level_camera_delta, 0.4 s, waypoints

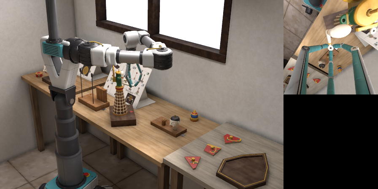R -56 825 1955, 3 100 -1, 60 -1 80, 18, tips 0 -16 201, 13 8 200, -13 8 199. Base. Camera 1104, 0 42 91, 100 0 0

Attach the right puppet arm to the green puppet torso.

R486508508499499496485t500507498i492495497m508494497 B500500500
